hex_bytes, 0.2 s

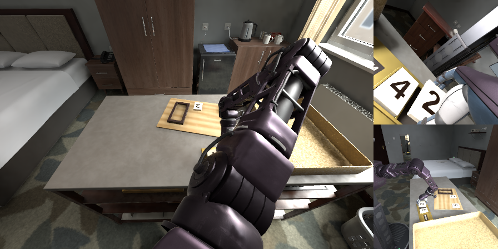R 174 507 329, -9 99 -10, 11 -9 -99, 64, tips 13 1 105, 20 78 106, 5 78 105, -9 35 48, -18 35 43. Base. Head -61 46. Camera 1379, 0 72 70, 100 0 0

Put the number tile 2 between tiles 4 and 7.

8057F8829800800800642800800800800800800800800800800800800800800800800800800800800
